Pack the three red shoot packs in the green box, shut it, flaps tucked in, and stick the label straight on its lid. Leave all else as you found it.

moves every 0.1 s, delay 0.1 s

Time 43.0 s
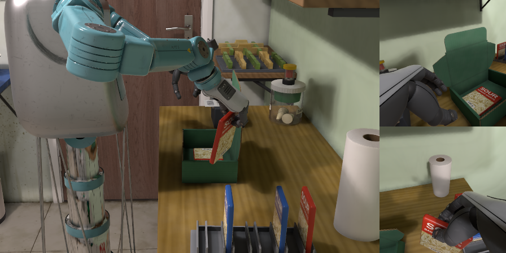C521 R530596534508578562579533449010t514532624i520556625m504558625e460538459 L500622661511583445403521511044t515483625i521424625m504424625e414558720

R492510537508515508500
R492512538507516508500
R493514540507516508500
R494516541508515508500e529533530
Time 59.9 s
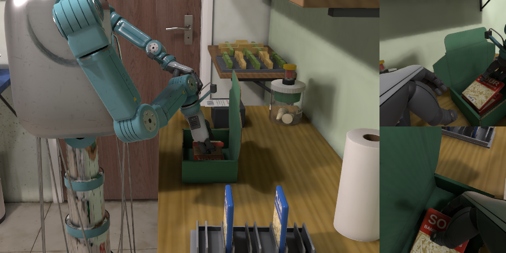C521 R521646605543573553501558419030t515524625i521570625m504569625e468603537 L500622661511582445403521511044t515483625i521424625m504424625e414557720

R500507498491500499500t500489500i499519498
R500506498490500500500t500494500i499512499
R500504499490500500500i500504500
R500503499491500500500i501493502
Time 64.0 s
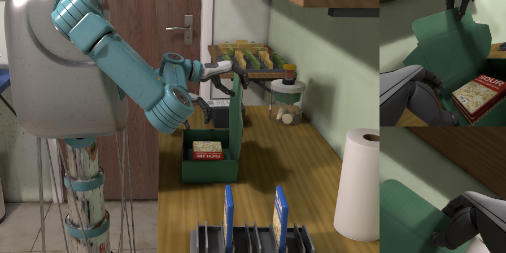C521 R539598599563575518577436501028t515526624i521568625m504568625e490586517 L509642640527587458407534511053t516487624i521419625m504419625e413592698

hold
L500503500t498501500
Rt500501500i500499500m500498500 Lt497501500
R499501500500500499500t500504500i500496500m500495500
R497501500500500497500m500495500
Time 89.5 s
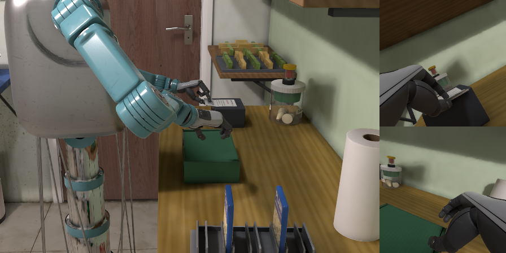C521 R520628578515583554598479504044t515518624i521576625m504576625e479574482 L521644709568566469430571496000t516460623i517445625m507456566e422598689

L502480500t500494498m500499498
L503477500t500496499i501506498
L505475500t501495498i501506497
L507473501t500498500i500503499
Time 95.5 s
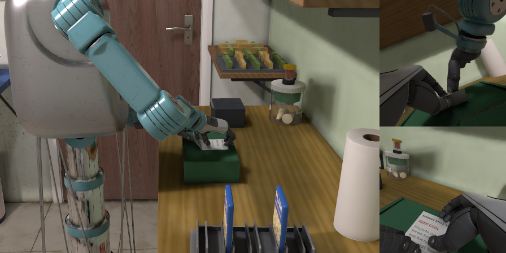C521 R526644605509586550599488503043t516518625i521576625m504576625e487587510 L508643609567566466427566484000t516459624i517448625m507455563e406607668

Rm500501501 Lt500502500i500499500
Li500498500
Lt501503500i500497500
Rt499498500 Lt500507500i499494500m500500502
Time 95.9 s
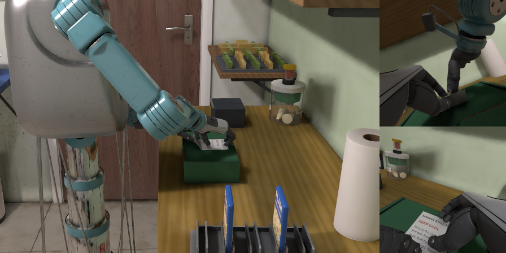C521 R526644605509586550599488503043t516518624i521576625m504576625e487587510 L507643609567566466427566484000t515461624i517446625m507455563e406607668

Lt500509500i499493500m500500504
Lt500509501i499494501m500501504
Rm500502500 Lm500503505
Lt501504500m500502505
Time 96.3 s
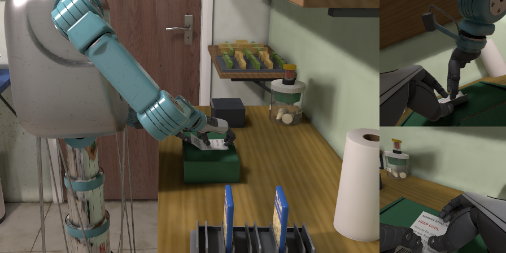C521 R526644605509586550599488502043t516517624i521576625m504576625e487587510 L508643609567566466427566484007t514470624i516439625m507456567e406607668

Rt498498500 Lm500500503
Rm499502501 Lt502501500m500500502
Lt502500500m500500502
Lt502499501
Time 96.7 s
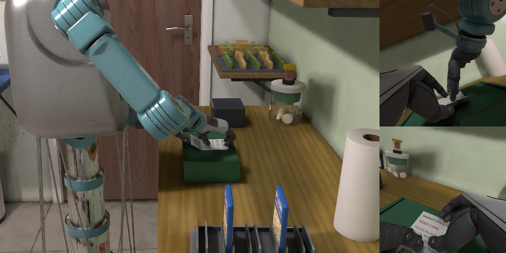C521 R526644605509586550599488503044t515518624i521576625m504576625e487587510 L508643609567566467427566485010t514472624i516438626m507457571e406607668

Rm500502501 L499500500t502502500i500496500m499500502
L494498500t502503500m499499502
L489496501
L484494502m500499501
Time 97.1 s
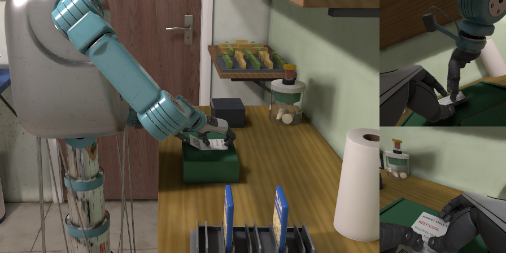C521 R526644605508586551599489503046t515516624i521576625m504576625e487587510 L507642609567566467427566484012t515473624i516435626m506457574e405607668

Rt499501500 L483492505
Rm500501500 L488487513499502503500t500499500
R501502500t498502500 L496482522499504506500
R501497500m500499500 L500476533499507509500t499498500
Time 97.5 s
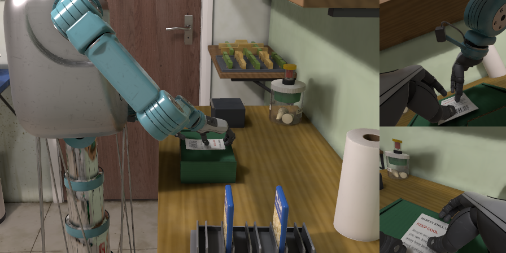C521 R525644605509586551599488503047t516515624i521576625m504578626e487587510 L501639611565567465425565485014t516475624i516434626m506456574e400605672

R499491500499500500500t498502500e506494498 L502473540499510511500
R491490502498500500500t500501500m500499500 L503476540499510512500
R481494503496500501500 L503483537499508511500
R474498504494500501500t501500500 L503486532499507510500
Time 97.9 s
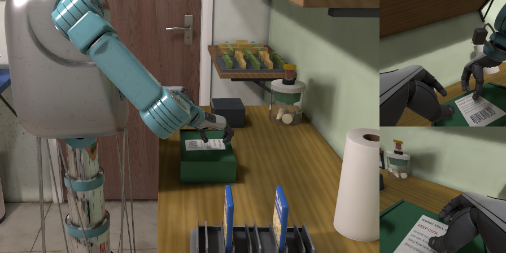C521 R524642605508587549599489503045t514517624i521576625m504577626e488586510 L501629626550575458415553494013t515473624i516434626m506456574e405593696

R471500505493501501500 L503487529499507509500e522454539
R478504504495501501500 L504489525499506507500e520459530
R487506503497500500500 L504493520500504506500e514468520
R494508500 L502495514500503504500e509477512
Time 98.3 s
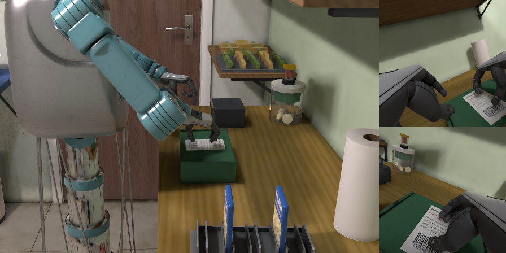C521 R513642607507590542600491503045t515517625i521576625m504577626e486589514 L502623639536580452409542503013t515473624i516434626m506456574e414575712

R498509499 L501496510500502503500e506483509
R499507500 L501498506
L501499502500501501500
hold
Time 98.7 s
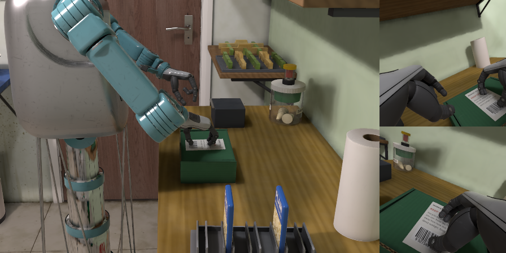C521 R512645607508591541599490503044t515517624i521576625m504577625e485590514 L502622643530582451407537505013t515473624i516434626m506456574e417568716

Rm500499500
R500501500t501498500i500503501m500502500 Lt500502500i500498500
R500495500t501491500i500508501m500508500 Lt500508500i500492500
R500486500t501490500i500507500m500510500 Lt500513500i500487500
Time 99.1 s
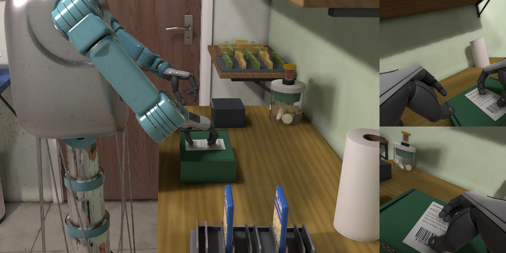C521 R512645607508591541599490503046t515516624i521578626m504578625e485590514 L502622643530582451407537506014t515474624i516433626m506456574e417567717

R500478496t500494500m500506500e507491493 Lt500516500i500484500
R500475489501499499500e507488486
R499476476502498497500m500499500e502486471
R498479464503497495500e495484458
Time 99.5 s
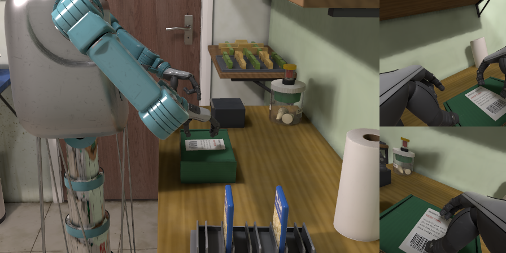C521 R512635604508590542599489504061t516509624i521584625m504585625e487587511 L502622643530582451407537506038t515489624i516417626m506456574e417567717

R498481458503496494500e490481451
R498482457504496494500e486478450
R498483457504496494500e483475451
R498484459503496495500
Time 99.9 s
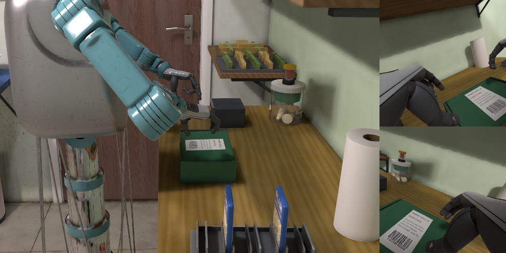C521 R511628588513588546598481508061t515509624i521584625m504585625e484579492 L502622643530582451407537506040t515491624i516416626m506456574e417567716

R498487467502497496500
R499490477502498497500
R500495489
R500499497
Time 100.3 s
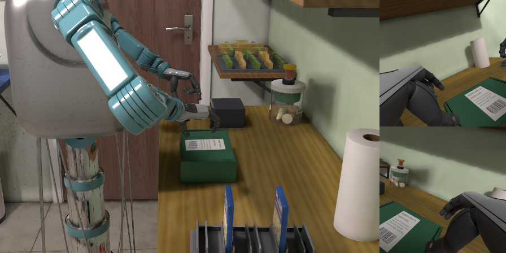C521 R510622573517585550596474512061t515509624i521584625m504585625e476570476 L502622643530582451407537506040t515491624i516416626m506456574e417567717

hold
hold
hold
hold
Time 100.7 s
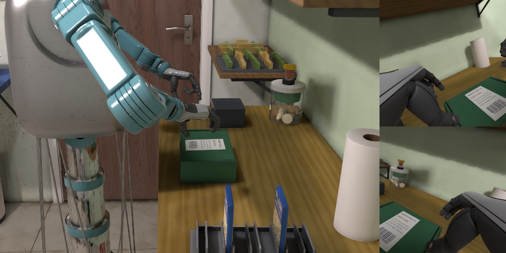C521 R510622573517585550596474512061t515509624i521584625m504585625e476569476 L502622643530582451407537506040t515491624i516416626m506456574e417567717

hold
hold
hold
hold
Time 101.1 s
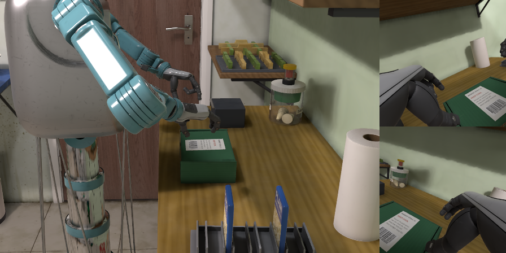C521 R510622573517585550596474512061t515509624i521584625m504585625e476569476 L502622643530582451407537506040t515491624i516416626m506456574e417567717

done
